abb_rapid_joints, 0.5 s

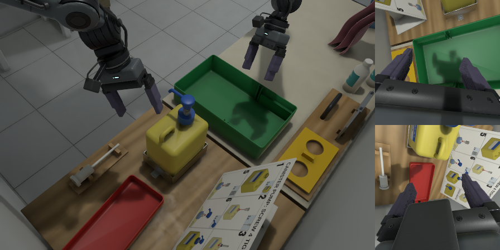R joints 91 63 -114 125 -50 -30 16, 450 -259 294, 42 10 -90, 72 57 40, 94. L joints 76 48 -105 99 -33 -2 -152, 514 129 240, 23 -52 -82, -91 19 -38, 94. Torso joints 619. Base. Camera 849 -504 887, -40 42 -82, 65 75 7
T_ROB_R: MoveAbsJ [91.4,63.2,-114.1,125.0,-50.4,-29.7,15.9], vmax, fine, tool0;
T_ROB_R: g_MoveTo 94.0;
T_ROB_L: MoveAbsJ [76.1,47.7,-105.3,99.4,-32.8,-2.1,-151.8], vmax, fine, tool0;
T_ROB_L: g_MoveTo 94.0;
Set_torso [619.1];
Set_base [0.0,0.0,0.0];

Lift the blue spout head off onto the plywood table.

T_ROB_R: MoveAbsJ [91.2,63.4,-114.2,127.0,-48.9,-31.6,10.0], vmax, fine, tool0;
Set_base [0.2,-0.1,0.0];
